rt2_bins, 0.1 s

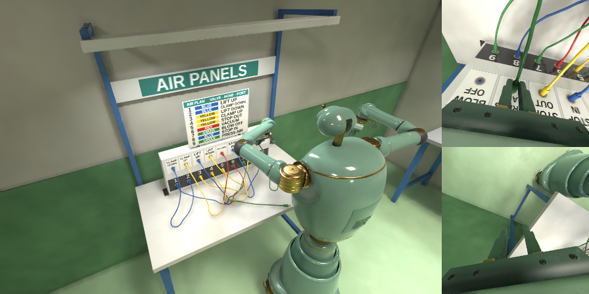R 323 -498 277, 15 14 -98, -64 77 1, 31. L 596 53 246, 46 0 -89, 0 100 0, 13. Base. Camera -477 803 1079, 76 -33 -55, -42 -90 -4

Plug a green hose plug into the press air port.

0 128 128 128 128 128 128 182 128 128 128 128 128 128 255 128 128 128
